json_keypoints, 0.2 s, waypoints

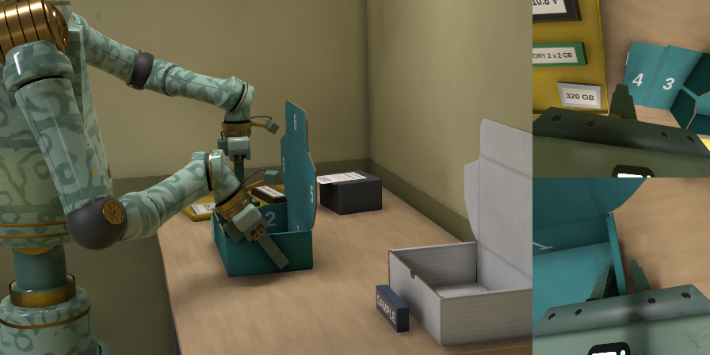R 444 -151 877, 56 -8 -82, -1 -100 9, 32. L 435 249 927, -1 -1 -100, -6 -100 1, 0. Base. Camera 160 -1712 1377, 17 96 -21, 98 -18 -5
{"right": {"points": [377.2, -141.7, 976.0, 444.6, -125.7, 874.7, 444.2, -177.1, 879.5]}, "left": {"points": [435.7, 249.4, 1047.4, 434.2, 238.6, 927.5, 435.5, 258.5, 927.3]}, "base": [0.0, 0.0, 0.000]}

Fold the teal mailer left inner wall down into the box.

{"right": {"points": [376.7, -142.3, 969.2, 445.9, -126.5, 869.1, 445.3, -177.8, 873.8]}, "left": {"points": [436.2, 259.1, 1018.0, 435.2, 248.2, 898.1, 435.5, 268.2, 897.9]}, "base": [-0.1, 0.0, 0.000]}
